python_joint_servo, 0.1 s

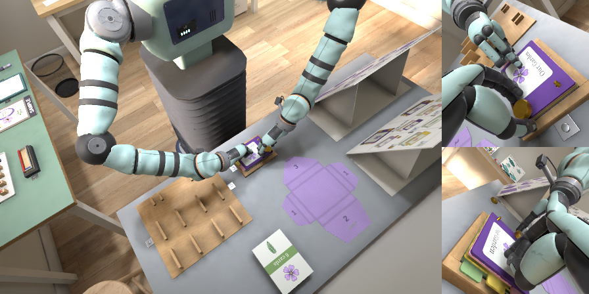R joints 54 50 -89 94 -24 21 64, 386 -54 32, 4 42 -91, 8 90 42, 0, tips 18 37 68, 14 42 105, 5 37 63. L joints 93 31 -127 93 7 5 75, 411 25 37, 0 1 -100, -7 100 1, 36, tips 13 -16 105, 20 -64 105, 6 -65 105. Torso joints 286. Base. Camera 714 -303 819, -45 22 -86, 57 82 -9
right.servo_j([0.943, 0.871, -1.545, 1.644, -0.422, 0.362, 1.123])
right.gripper.move(0.000)
right.move_thumb(0.018, 0.037, 0.068)
right.move_index(0.014, 0.042, 0.105)
right.move_middle(0.005, 0.037, 0.063)
left.servo_j([1.628, 0.540, -2.218, 1.618, 0.121, 0.090, 1.316])
left.gripper.move(0.036)
left.move_thumb(0.013, -0.016, 0.105)
left.move_index(0.020, -0.064, 0.105)
left.move_middle(0.006, -0.065, 0.105)
torso.move(0.286)
base.move(0.000, 0.000, 0.000)

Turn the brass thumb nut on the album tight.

right.servo_j([0.942, 0.867, -1.548, 1.639, -0.423, 0.360, 1.123])
right.move_thumb(0.018, 0.038, 0.068)
right.move_index(0.014, 0.046, 0.105)
right.move_middle(0.005, 0.036, 0.063)
left.servo_j([1.533, 0.612, -2.089, 1.783, 0.380, -0.438, 1.578])
left.gripper.move(0.035)
left.move_middle(0.006, -0.063, 0.105)
